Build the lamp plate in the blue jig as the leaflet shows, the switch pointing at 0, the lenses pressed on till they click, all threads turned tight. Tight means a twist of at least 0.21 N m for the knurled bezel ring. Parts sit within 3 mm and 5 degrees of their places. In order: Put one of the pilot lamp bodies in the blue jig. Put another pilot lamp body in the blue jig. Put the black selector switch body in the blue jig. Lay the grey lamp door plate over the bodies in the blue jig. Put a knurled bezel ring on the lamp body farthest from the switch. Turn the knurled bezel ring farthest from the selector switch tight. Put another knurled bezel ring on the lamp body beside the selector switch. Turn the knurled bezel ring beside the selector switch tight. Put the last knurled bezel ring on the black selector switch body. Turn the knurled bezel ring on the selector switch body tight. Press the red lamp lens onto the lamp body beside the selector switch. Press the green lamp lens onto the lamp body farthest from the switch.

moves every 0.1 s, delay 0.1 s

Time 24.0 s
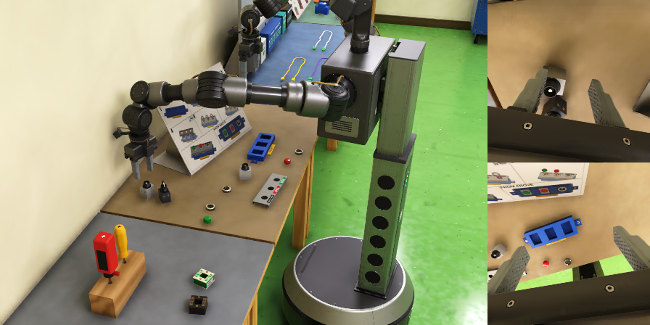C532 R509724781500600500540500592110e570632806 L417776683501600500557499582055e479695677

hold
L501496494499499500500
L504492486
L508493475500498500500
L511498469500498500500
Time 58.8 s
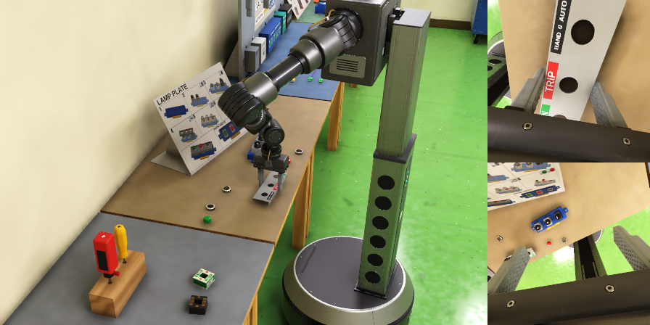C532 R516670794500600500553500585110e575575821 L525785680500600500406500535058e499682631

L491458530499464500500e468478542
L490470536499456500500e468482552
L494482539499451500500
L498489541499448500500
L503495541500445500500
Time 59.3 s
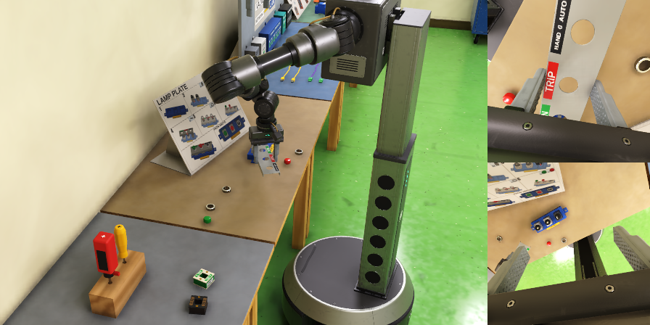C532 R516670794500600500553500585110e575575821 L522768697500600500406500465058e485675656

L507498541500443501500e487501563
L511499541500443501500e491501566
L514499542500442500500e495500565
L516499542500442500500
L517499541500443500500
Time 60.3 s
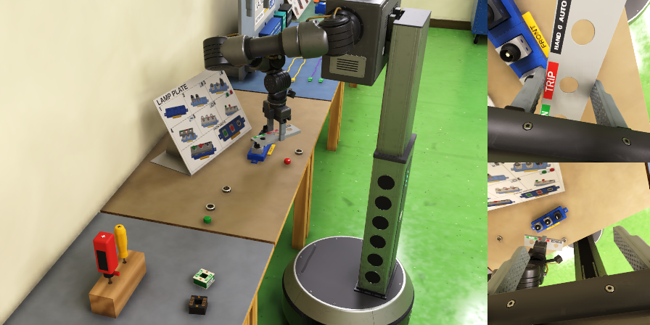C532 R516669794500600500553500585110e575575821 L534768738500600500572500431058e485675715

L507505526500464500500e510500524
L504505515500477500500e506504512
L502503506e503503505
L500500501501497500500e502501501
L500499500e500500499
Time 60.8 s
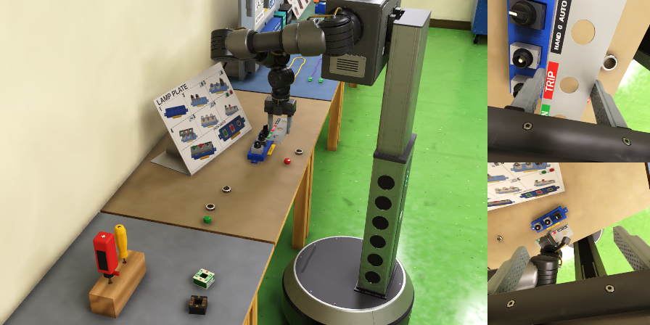C532 R516669794500600500553500585110e575575821 L537770748500600500596500471058e488676722

Le500499500
hold
L499499500
L494499501
L487499504
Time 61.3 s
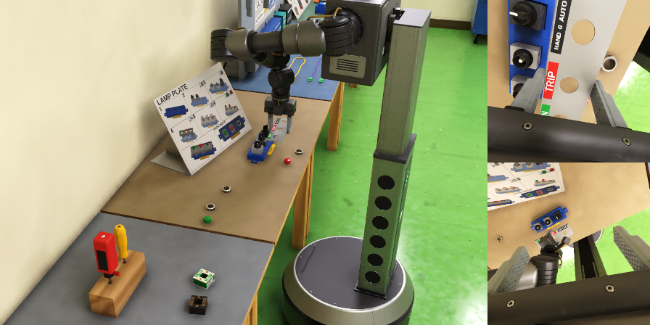C532 R516670794500600500553500585110e575575821 L537770748500600500596500471058e488675722

L479500507
L474500509500499500500
L472499510
L474499509
L480499507
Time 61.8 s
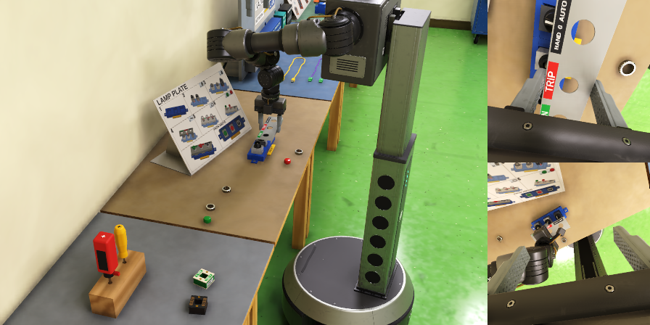C532 R516670794500600500553500585110e575575821 L525770752501600500596499472058e485673715

L487500504
L494502502
L499505501
L500511500
L500515500
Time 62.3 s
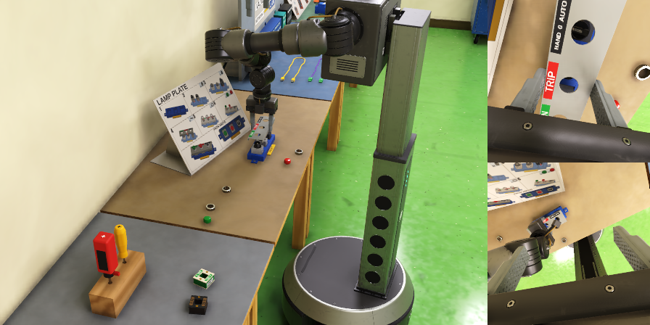C532 R516670794500600500553500585110e575575821 L520772754500600500596500472058e484674714

L500516500e503510501
L501514500e503508502
L500512500
L501510500
L501509500
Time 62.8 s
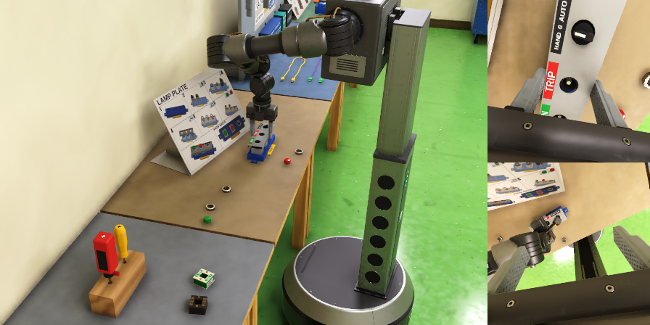C532 R516670794500600500553500585110e575575821 L520780754500600500596500472058e486679714

L500509500
hold
hold
L501500500
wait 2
L501501500500500500510
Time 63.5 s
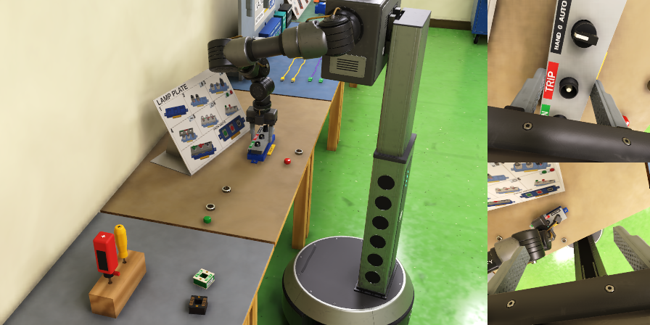C532 R516670794500600500553500585110e575575821 L520783754500600500596500472058e486681714

hold
hold
hold
L499494499
L499484498
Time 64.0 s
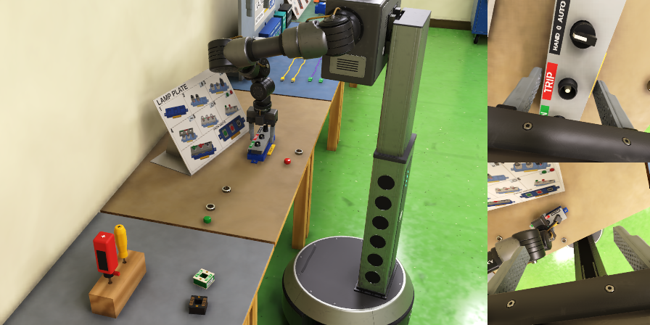C532 R516670794500600500553500585110e575575821 L520782754500600500596500472068e486681714

L494478488500497500476
L486480470500492500500
L478485453500488500500e484483451
L474491444500486500500
L472496440500485499500
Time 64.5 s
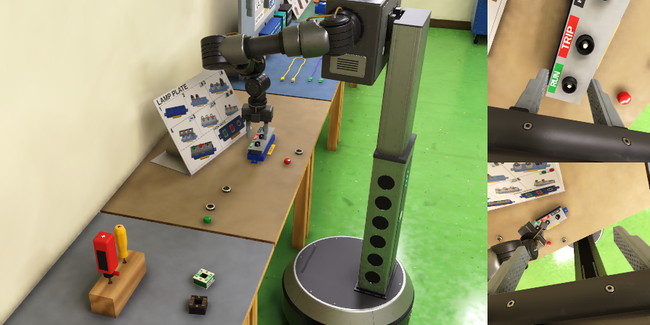C532 R516670794500600500553500585110e575575821 L513774737500600500599500486044e480673696

L473499440499485499500
L473499441499485500500
L473499442500485500500e507489430
L473501441500485500500e512488432
L473504440500485500500
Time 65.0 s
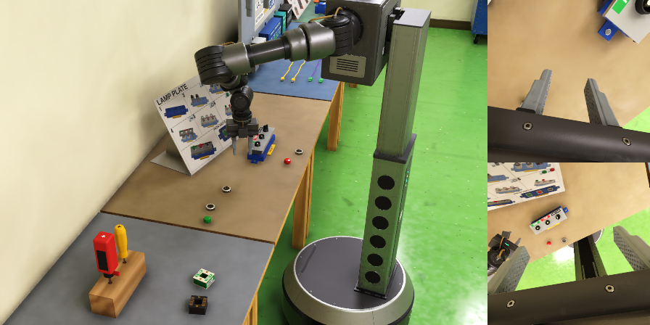C532 R516670794500600500553500585110e575575821 L499773706500600500599500513044e482668659

L474510443500485500500
L475518445500486500500e526510445
L480522456500489501500e522514462
L487524472500493501500e513514482
L494519489e504509497
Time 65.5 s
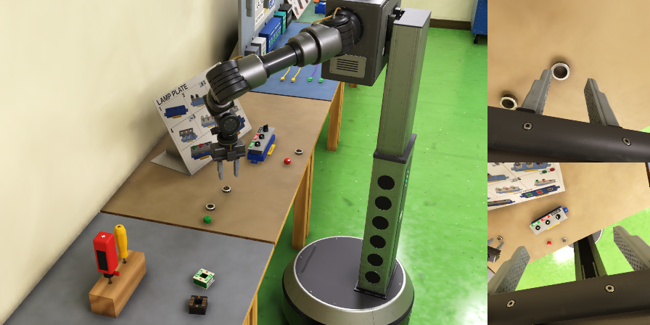C532 R516669794500600500553500585110e575575821 L488782682500600500594500533044e493671636

L498510497
hold
hold
hold
L500508501
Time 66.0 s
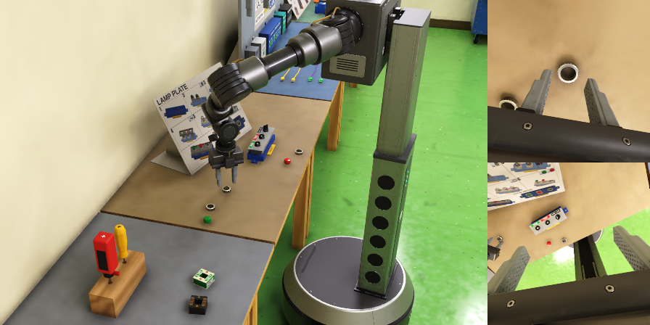C532 R516670794500600500553500585110e575575821 L488785681500600500594500534044e493673636

L499516502
L499517501
L499513500
L501507500
L501502500
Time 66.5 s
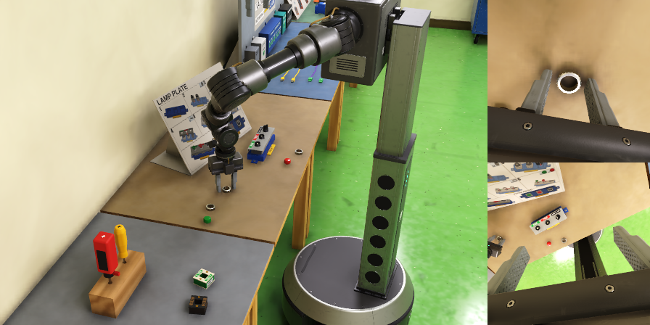C532 R516670794500600500553500585110e575575821 L488792681500600500594500534044e493677639

hold
L500500500499500500460
L500500501499500500460
L500500501500500500460
L500499500500500500468
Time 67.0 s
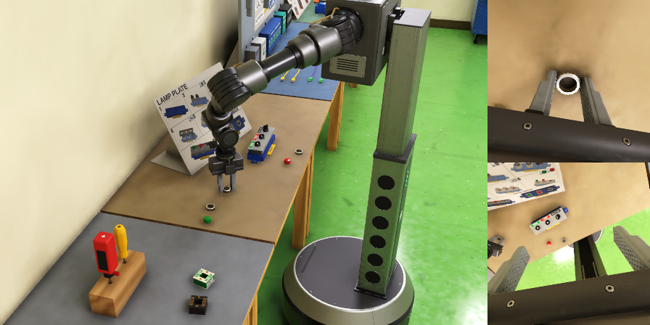C532 R516670794500600500553500585110e575575821 L488792682500600500594500534029e493677639

hold
hold
hold
L500500500
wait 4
L501488501
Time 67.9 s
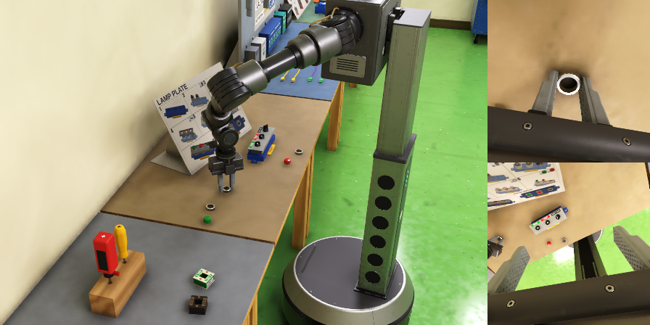C532 R516670794500600500553500585110e575575821 L488791681500600500594500534029e493677639

L502474504500499500500
L506461516500496500500
L512456528500493499500e489478511
L518462543500491499500
L522473553500489500500
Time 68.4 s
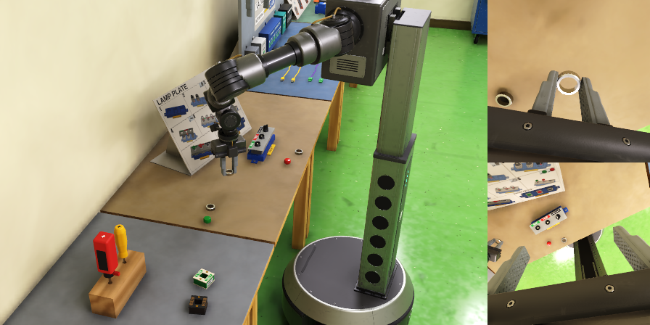C532 R516669794500600500553500585110e575575821 L492774692500600500591500542029e489669642

L524485559499487500500
L525492562499486500500e479506567
L525497561500487500500e485508571
L526500561500487500500e491510572
L526502561500486500500e497512571
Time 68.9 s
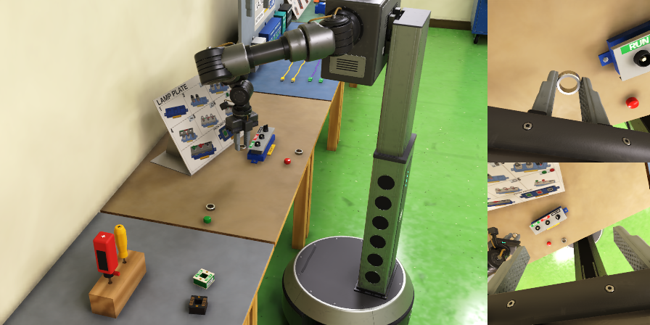C532 R516670794500600500553500585110e575575821 L504770723500600500579500561029e480672675

L525503557500487500500e502511566
L520505544501490500500e505510549
L514506531501493500500
L506504515
L502502505
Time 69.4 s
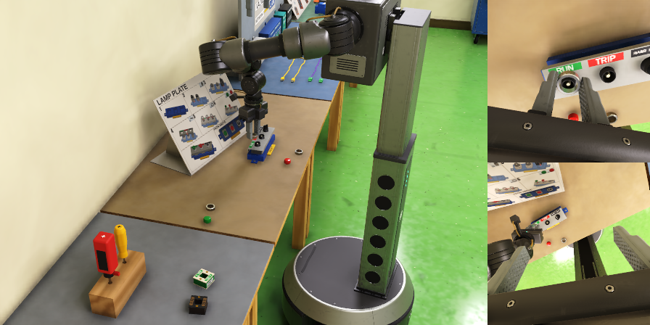C532 R516670795500600500553500585110e575575821 L512772743500600500568500573029e481677698

hold
hold
hold
L502500498
L504501495
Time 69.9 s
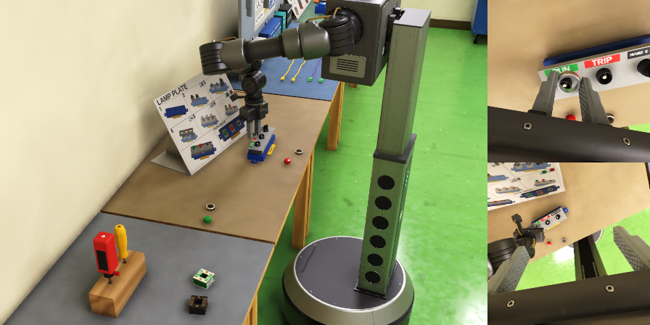C532 R516670794500600500553500585110e575575821 L512772743500600500568500573029e481677698

L506502492
L506503492
L505505494
L504506496
L503507498
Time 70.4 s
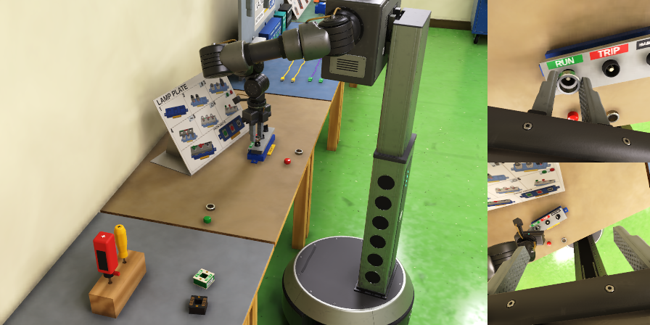C532 R516670794500600500553500585110e575575821 L515774740500600500568500573029e482679696

L501507499
L500507500500499500500
L500506500
L500506500
L500506500
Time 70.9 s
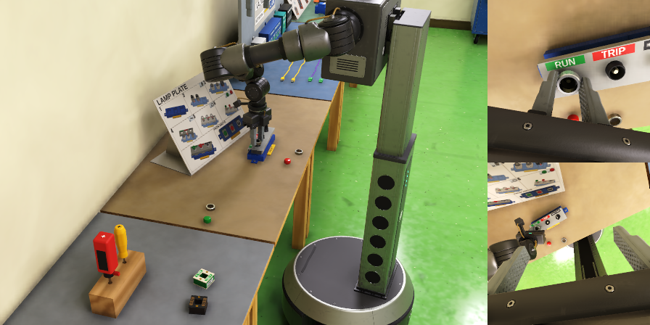C532 R516669794500600500553500585110e575575821 L515778739500600500568500574029e483682696

hold
hold
L500502500500523500500
L500502500500546500500e499493506
L499502500500557500500
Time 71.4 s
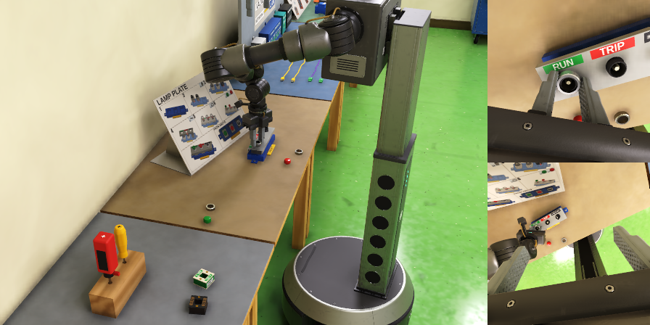C532 R516669794500600500553500585110e575575821 L516778739500600500586500550029e482681696

L499502500500558500500
L499502500500558500500e499492507
L499502500500557500500
L499502500500558500500
L498502500500558500500
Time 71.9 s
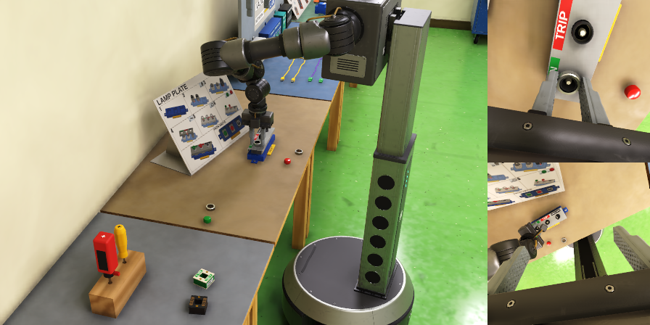C532 R517669794500600500553500585110e575575821 L516778739500600500589500454029e482677699

L498502500500558500500e500491509
L498502500500558500500
L498502500500559500500e500497504
L498502500500558500500e501503500
L498502500500558501500
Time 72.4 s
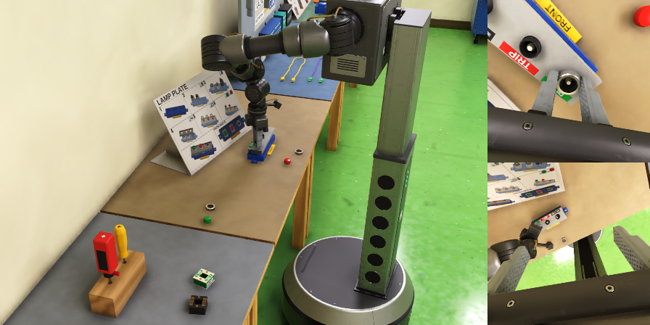C532 R517670794500600500553500585110e575575821 L516778739501600500507500400029e481674701

L498502501500558501500
L498502501500558500500e500503499
L498502501500559500500
L498502501501558500500
L498502501501559500500e500501499
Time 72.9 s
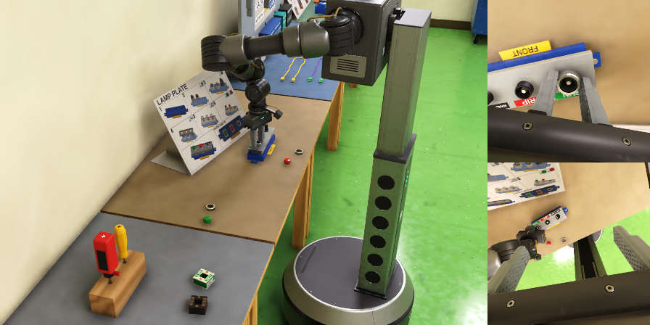C532 R517669794500600500553500585110e575575821 L516778739501600500419500441029e481674702

L498502502500559500500
L498502502500558500500
L498502502500558500500e501504499
L499502502501558500500
L499502502501558500500
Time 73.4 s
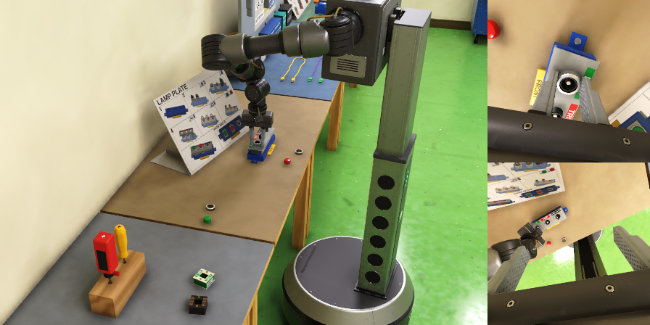C532 R517669794500600500553500585110e575575821 L516779739500600499407501538029e482674702

L499502502501558500500e500501500
L499502502500558500500e500505497
L499502502500558500500
L499502501501558499500
L500502501501555499500
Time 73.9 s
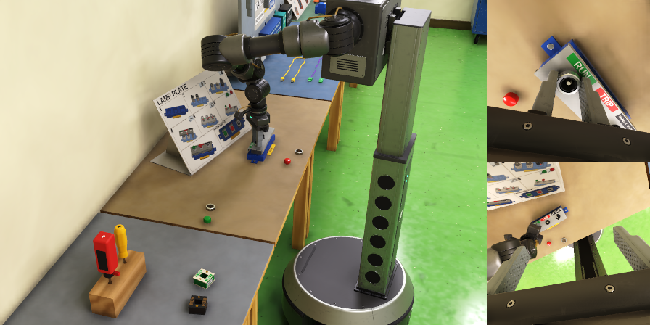C532 R516669794500600500553500585110e575575821 L515779739500600500483501599029e481674702

L500502501500536500500
L500502501500515500500
L500502501500503500500
hold
hold
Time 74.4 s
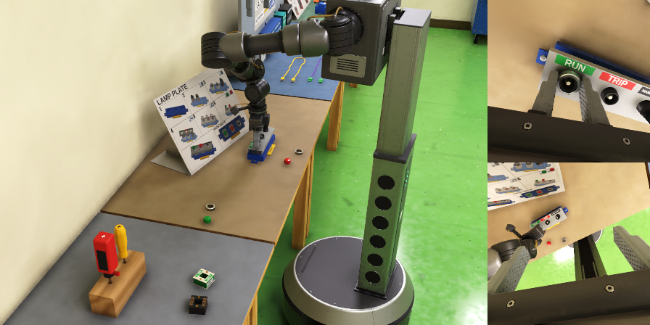C532 R516669794500600500553500585110e575575821 L515779739500600499515501599029e481672704

L500502501500500500510
L500502501500500500508
hold
L500500500
L500499499500488500500
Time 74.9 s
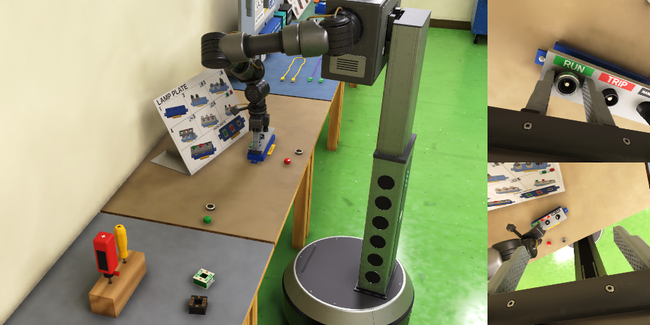C532 R516670794500600500553500585110e575575821 L515779740500600499515501599037e482673704

L500499499500467500500
L500500500500450500500e500506494
L500500500500444501500
L500500500500443501500
L500500500500443501500
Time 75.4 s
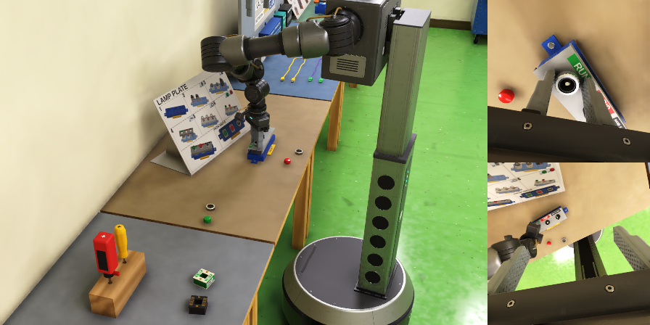C532 R516670794500600500553500585110e575575821 L515779739500600500439501580037e482676701

L500500500500443500500
L500500500500442501500e501507495
L501500500500443501500
L500500501500443501500
L500500500500443500500
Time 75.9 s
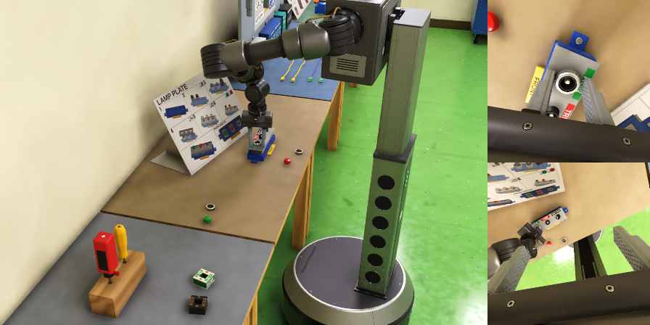C532 R516669794500600500553500585110e575575821 L515779739500600500400500491037e482680697

L500501500500443500500
L500500500500443501500e501506497
L501500500500443501500
L501500500500443501500
L500500500500443500500
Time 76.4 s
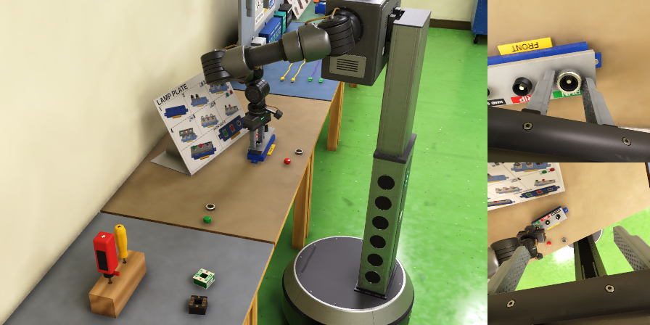C532 R516670794500600500553500585110e575575821 L515779739500600500455500411037e483684695

L500500500500443500500
L500500500500443500500e500498502
L500500500500443501500e499495505
L500500500500442501500
L501500500500443500500e501504498
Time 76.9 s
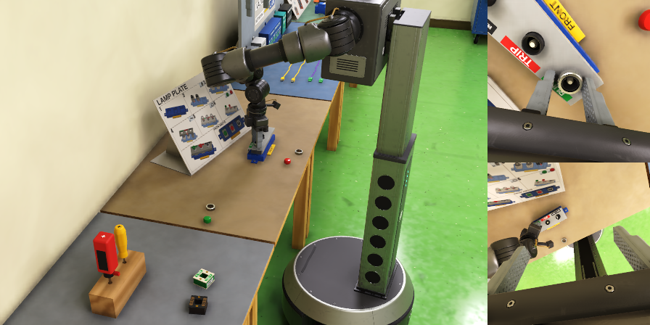C532 R516670794500600500553500585110e575575821 L515779739500600500551500414037e484686694

L500500500500443500500e499496503
L500500500500443500500
L500500500500442500500e501502499
L500500500500442500500e500500500
L500499500500443500500e499495503
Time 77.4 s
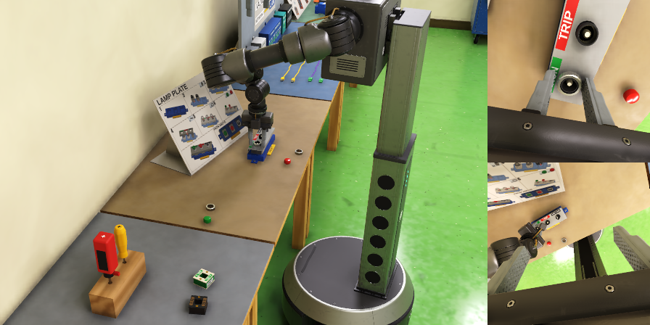C532 R516670794500600500553500585110e575575821 L515779739500600500600500498037e484686694

L500500500500443500500
L500500500500443500500
L500500500500455500463e502505498
L500500500500476500500
hold
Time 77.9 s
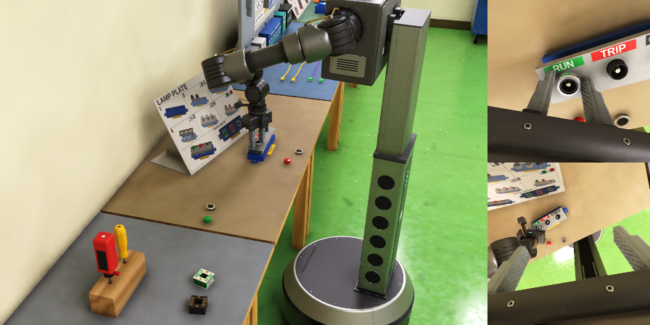C532 R516669794500600500553500585110e575575821 L515779740500600500570500571029e484686693

hold
L500500500500513500500
L500500500500534500500
L500500500500551500500
L500500500500557500500e498491507
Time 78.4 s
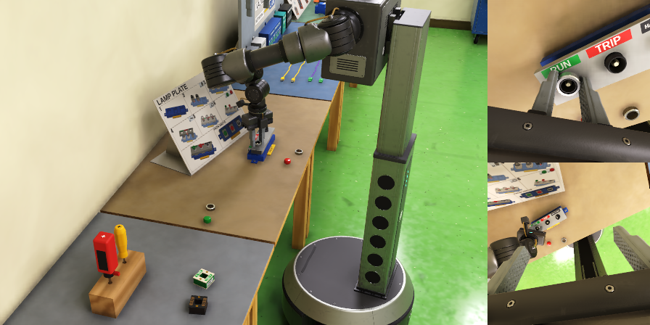C532 R516670794500600500553500585110e575575821 L515779740500600500592500538029e484685694

L500500500500558500500
L499500500500557500500
L499500500500558500500e498491506
L498500500500558500500
L498500500500557501500
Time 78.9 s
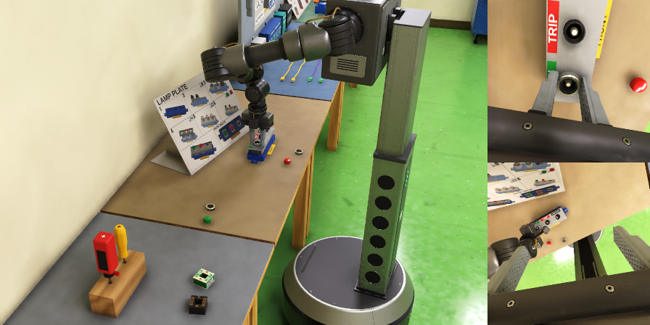C532 R517669794500600500553500585110e575575821 L516779739501600500581499441029e482681697

L498500500500557501500
L498500500500557501500e499490509
L498500500500558500500
L497501500500558500500
L498501501501558500500e499491507
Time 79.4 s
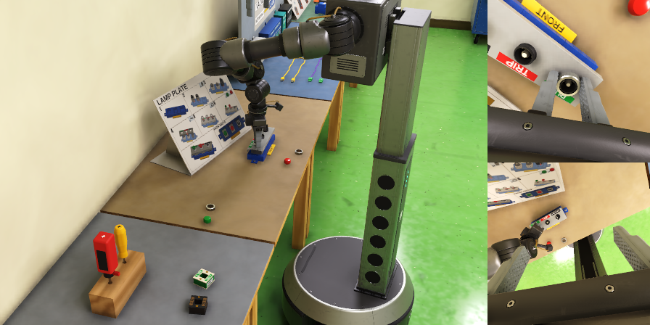C532 R517669794500600500553500585110e575575821 L516779739501600499492499400029e482677700

L498501501501557500500
L498501501501557500500
L498501501500558501500e500502500
L498501502500558501500
L498501502501557500500
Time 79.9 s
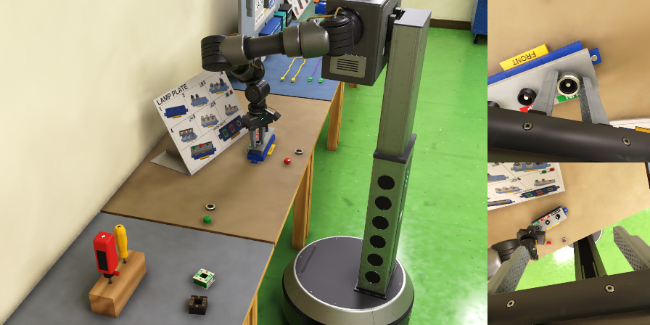C532 R516669794500600500553500585110e575575821 L516779739501600499411500454029e482675702

L498501502501557500500e500501499
L499501502501557500500
L499501502501558500500
L499501502500558500500e501503500
L499501502500558500500
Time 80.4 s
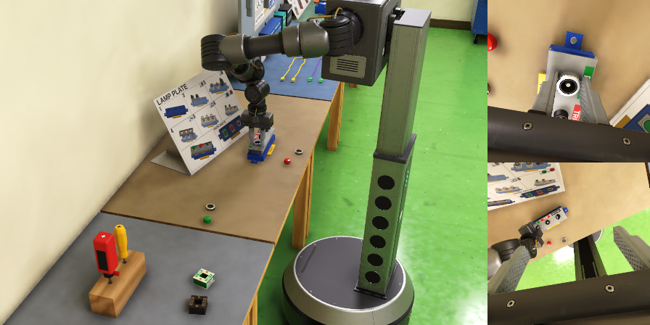C532 R516669794500600500553500585110e575575821 L516779739501600499414501552029e482674702

L499501502501557500500
L499501501501557500500e500501499
L500501501501558500500
L500501501501558500500
L500500501500545500500
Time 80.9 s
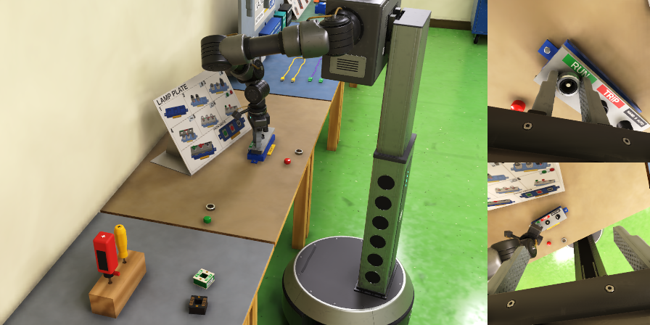C532 R516670794500600500553500585110e575575821 L515779739501600500498500600029e481674702

L500500501500524500500
hold
hold
hold
L500500501500500500510
L500500501500500500508
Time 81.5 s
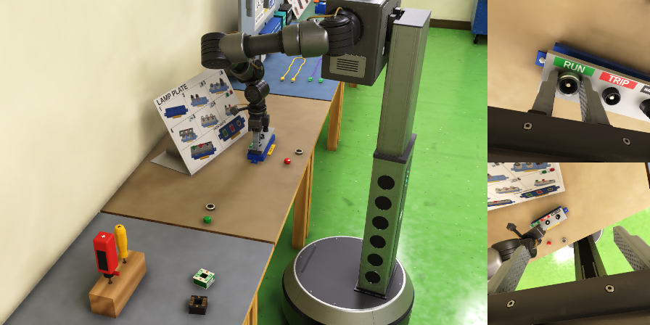C532 R516669794500600500553500585110e575575821 L515779739501600500519500598029e481673704

hold
hold
L501500499500488501500
L501500499500466501500
L500500499500449500500
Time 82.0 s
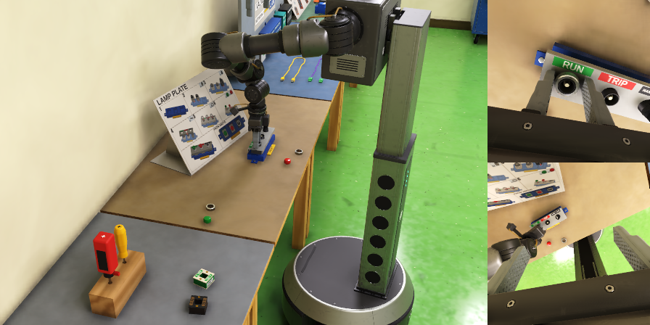C532 R516670794500600500553500585110e575575821 L515779740500600500508500600037e482674703

L499500500500444500500
L500500500500442500500
L501500500500442501500
L500500500500443501500
L501500501500442501500
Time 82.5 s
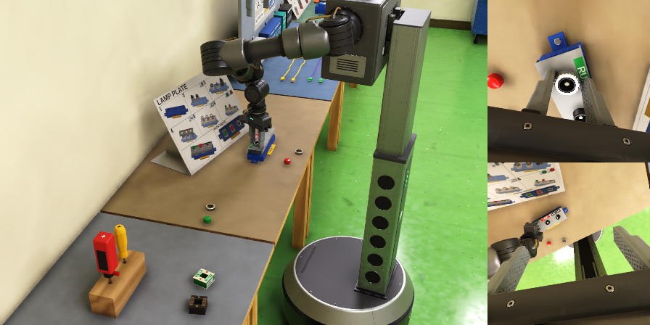C532 R516670794500600500553500585110e575575821 L515779739500600500421500561037e482679698

L500500500500442501500
L500500500500443500500
L500500500500443500500e501506495
L500500500500442500500
L500500500500443501500
